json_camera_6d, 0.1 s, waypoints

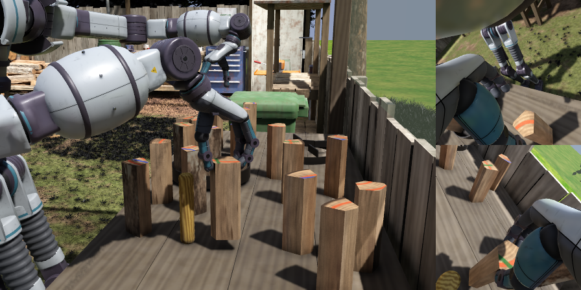R 14 33 975, 1 97 26, 90 -12 42, 48, tips 22 23 153, 30 92 155, 6 91 155. L -9 -242 1786, 1 97 26, 77 -17 61, 91, tips 22 -2 153, 30 -113 154, 6 -114 154. Base. Camera 1344, -1 -97 -26
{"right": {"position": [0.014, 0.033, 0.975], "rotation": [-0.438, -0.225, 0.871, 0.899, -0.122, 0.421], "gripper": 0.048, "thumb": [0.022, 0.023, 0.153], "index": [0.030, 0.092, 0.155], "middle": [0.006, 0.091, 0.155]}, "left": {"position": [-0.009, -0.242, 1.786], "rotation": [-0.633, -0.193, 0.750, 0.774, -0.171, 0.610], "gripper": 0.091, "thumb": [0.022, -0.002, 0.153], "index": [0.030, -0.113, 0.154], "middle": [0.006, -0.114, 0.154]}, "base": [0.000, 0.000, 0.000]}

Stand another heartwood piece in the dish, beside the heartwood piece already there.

{"right": {"position": [0.007, -0.077, 0.985], "rotation": [-0.439, -0.225, 0.870, 0.899, -0.121, 0.422], "gripper": 0.033, "thumb": [0.025, 0.058, 0.144], "index": [0.030, 0.067, 0.149], "middle": [0.007, 0.079, 0.151]}, "left": {"position": [-0.009, -0.241, 1.787], "rotation": [-0.633, -0.193, 0.750, 0.774, -0.171, 0.610], "gripper": 0.091, "thumb": [0.022, -0.002, 0.153], "index": [0.030, -0.113, 0.154], "middle": [0.006, -0.114, 0.154]}, "base": [0.000, 0.000, 0.000]}
